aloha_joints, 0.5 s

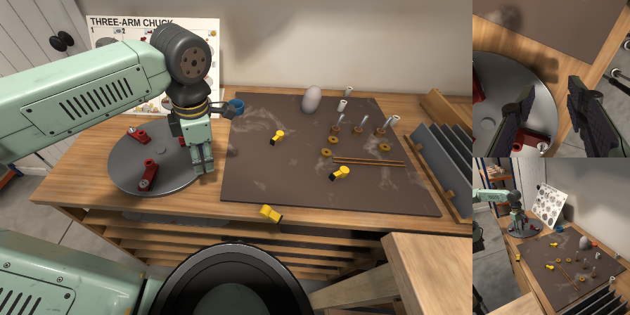R joints -83 111 68 131 60 92 23, 544 61 955, 0 1 -100, -97 -25 0, 42. Torso joints 614. Camera 232 -4 1338, 63 -4 -78, -6 -100 0
[-1.444, 1.934, 1.192, 2.279, 1.056, 1.609, 0.406, 0.35, 0.614]

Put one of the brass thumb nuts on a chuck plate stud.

[-1.042, 1.930, 1.218, 2.232, 1.074, 1.608, -0.347, 0.35, 0.613]
